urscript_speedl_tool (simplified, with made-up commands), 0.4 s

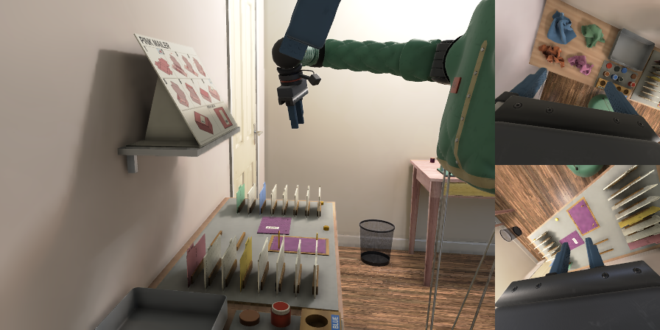R 150 123 1210, 17 96 20, -51 26 -82, 30. L 38 -31 286, -36 93 1, 5 0 100, 110. Base. Camera 573, 0 21 98, 100 1 0

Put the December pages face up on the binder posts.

right: speedl(in_tool([-0.055, -0.160, 0.170, -0.15, 0.28, 0.43]), a=5)
right: rq_move(184)
left: speedl(in_tool([0.000, 0.000, 0.000, 0.00, 0.00, 0.00]), a=5)
left: rq_move(0)
set_base([0.000, 0.000, 0.000])
